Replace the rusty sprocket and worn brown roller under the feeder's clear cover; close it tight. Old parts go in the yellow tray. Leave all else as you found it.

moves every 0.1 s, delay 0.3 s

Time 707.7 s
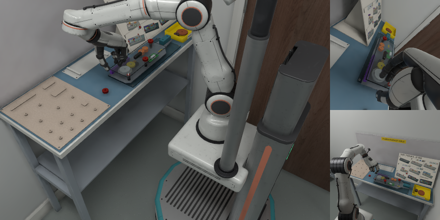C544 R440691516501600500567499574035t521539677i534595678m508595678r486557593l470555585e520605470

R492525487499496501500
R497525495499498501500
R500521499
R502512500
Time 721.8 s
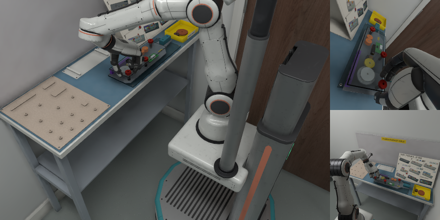C544 R456700517501600500579499562044t524533677i533598678m509597678r486557594l470556585e528602469

R504499505
R510498514
R513498519
R513498520
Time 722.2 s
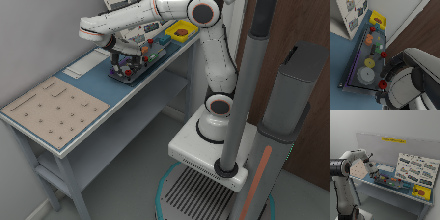C544 R456700518501600500579499562041t522535677i533598678m509597678r486557594l470556585e528602469

R515499520t500507499
R522500521t498512498
R526500508t495513498
R526499487t498504499
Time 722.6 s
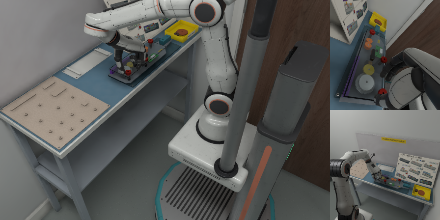C544 R460699524500600500579500562050t523526678i533598678m509597678r486557594l470556585e530602470

R514499475t500499500
R493499476
R479500484
R477501491
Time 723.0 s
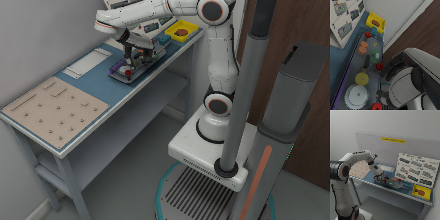C544 R470699527500600499579500562037t521539676i533598678m509597678r486557594l470556585e538600469

R480501499t503492502
R482500509t508489503
R489500518t512491503
R501501521t514500501
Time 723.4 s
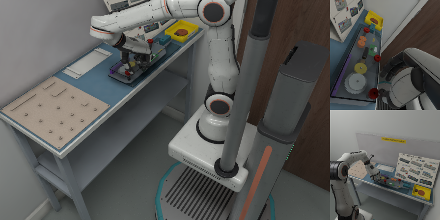C544 R465699519501600500579499562032t515545674i533598678m509597678r486557594l470556585e535601468

R513501522t510507500
R521500522t504510499
R525499509t499510498
R525499487t496505499
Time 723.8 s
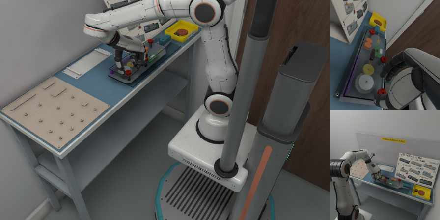C544 R460699524501600500578499562051t523525678i533598678m509597678r486557594l470556585e530602470

R514499475t495502499
R494499477t495499500
R479500485t497499500
R477501491
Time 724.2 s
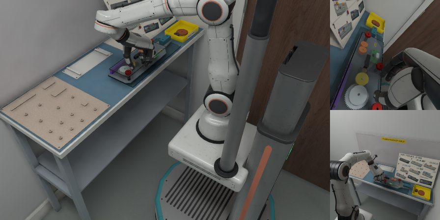C544 R469699527500600499579500562040t526536676i533598678m509597678r486557594l470556585e537600469

R479501499t503492502
R482500509t507490503
R490500518t512493502
R502501521t513501501
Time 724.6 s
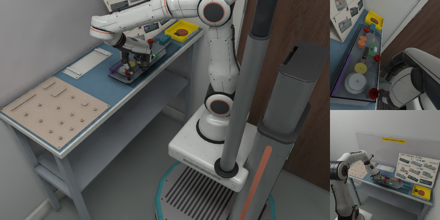C544 R465699519501600500579499562033t515544674i533598678m509597678r486557594l470556585e535601468

R513501522t510507499
R521500522t504511499
R525499509t499512498
R526499487t496505499
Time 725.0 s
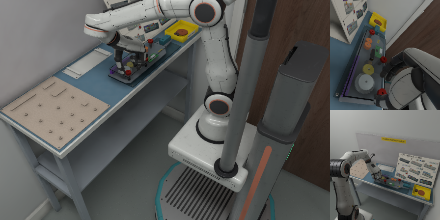C544 R460699524501600500578499562052t523525678i533598678m509597678r486557594l470556585e530602470

R514499475t494501499
R493499477t495499500
R479500485
R477501491
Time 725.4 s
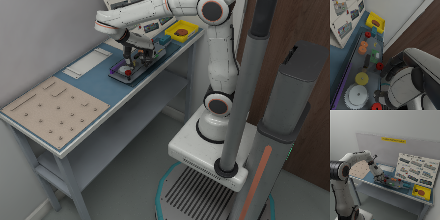C544 R470699527500600499579500562039t526537676i533598678m509597678r486557594l470556585e538600469

R479500500t502493502
R482500510t507490503
R490501518t511493502
R502501521t513501501
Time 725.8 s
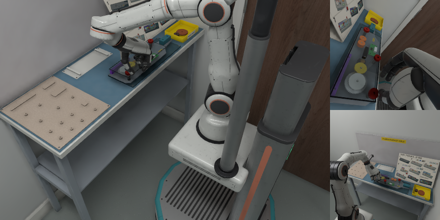C544 R465699519501600500579499562033t516543674i533598678m509597678r486557594l470556585e535601468

R513500522t510508499
R521500522t505513499
R525500510t499513498
R525499488t496505499
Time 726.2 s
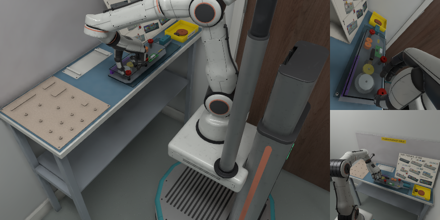C544 R460699524501600500578499562053t522524678i533598678m509597678r486557594l470556585e530602470

R514499475t495501499
R493499477t495499500
R474500484
R462502488
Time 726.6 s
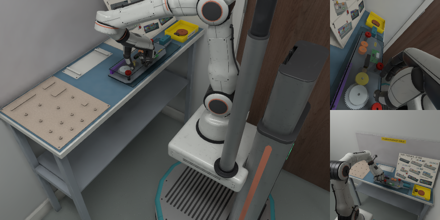C544 R470700527500600499579500562039t526537676i533598678m509597678r486557594l470556585e537600469

R464502491t503488503
R477501496t510481505
Rt506492502
Rt501499500
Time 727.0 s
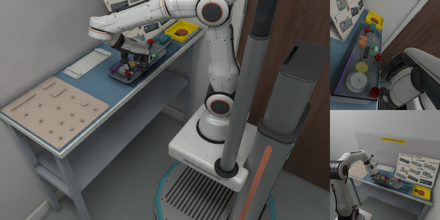C544 R463699519501600500579499562025t513551672i533598678m509597678r486557594l470556585e532601469

Rt499502499
Rt499509499i500496500m500495500
Rt499513500i500490501m500490501
Ri500489500m500489500
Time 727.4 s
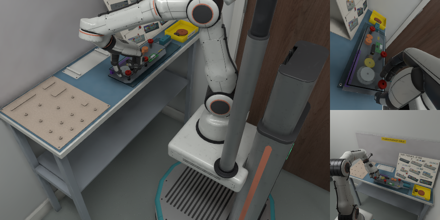C544 R457700517501600500579499562044t522533677i533598678m509597678r486557594l470556585e528602469

Rt500509500i500489500m500494500
Rt501505499i500497499m500496499r500500499l500500499
Rt501514496i499494498m499493497r500500496l500500497
Rt502520493i498492497m499490496l501500496
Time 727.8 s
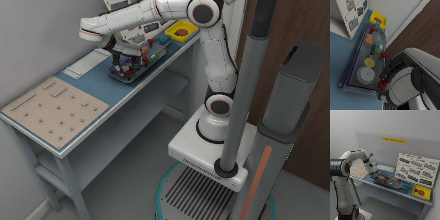C544 R457700517501600500579499562023t521545677i534589678m509589678r486557594l470556585e528602469

Ri498491497r500500496l501501496
R501499501500505500500t502520493i498490497m500489496r500500496l501501496
R502499501500515500500t502521493i498489497r499500496
R502499501499525500500t502523492i498488496m500488495r499501496l500501497
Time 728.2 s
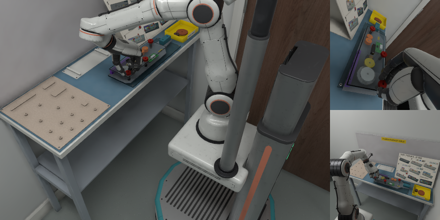C544 R457700517501600500579499562017t522548676i534586678m509586678r486557590l470556582e528602469

R501499501499531500500i499490496m499488495r500501496l500501497
R501500501500536500500r500501496l500501497
R502499500500541500500
R502499500499540501500t508523493r499501497l500501497
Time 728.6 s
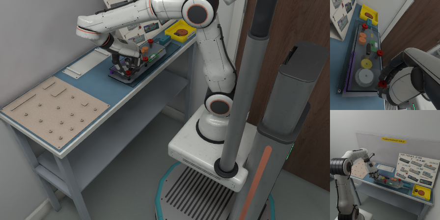C544 R456700518501600500590499544016t520548676i533585678m509586678r486557586l470557578e523604471

R502499501499538501500
R502498502499534500500t511522493i497490497r500502498l500501498
R502499501499529500500
R502499501500520501500t513523492r500502499
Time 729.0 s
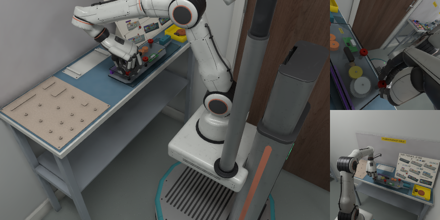C544 R456700518500600500599500489014t515549675i535585677m508584677r486558582l469558574e515608478

hold
R502499502500502501500
Rt514523492i497487496m500492496
hold
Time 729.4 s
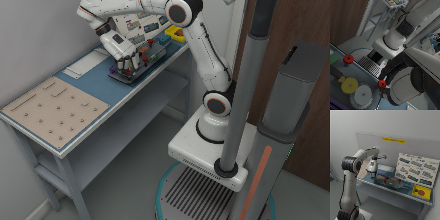C544 R456700517501600500586499449014t515549675i534586677m508583677r486560580l469559573e513610483

Rt507511497i498493498m500496498
Rt497500500i500499500m500499500
Rt497500500i500501500m500501500
R502499501500500500500t498499500i500502500
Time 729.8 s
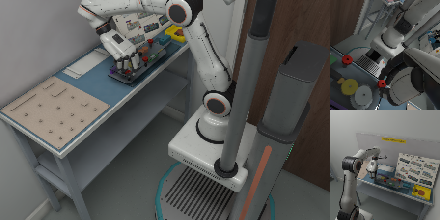C544 R456700517500600500585499447014t519549676i534586678m508583677r486561580l469559572e513610484

Rt499499499i500503499m500501499
Rt500498499m500502499
Rt502491500i500508500m500510500r500499502l501498503
Rt504485501i500513501m500517501r500497509l501496505
